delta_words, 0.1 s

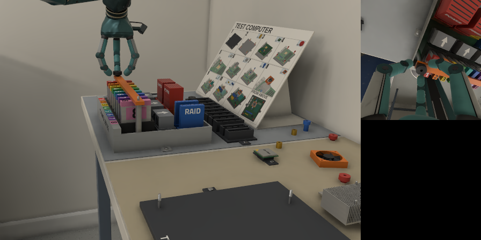R -175 198 1033, 2 99 -10, 20 -10 -97, 39, tips 0 -28 153, 24 14 153, -24 14 153. Base. Camera 331, 1 32 95, 100 -3 0

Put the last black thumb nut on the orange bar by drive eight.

R up 1 near 1 tipaway 0 close 2t500501499i500500500m501499500 B500500500
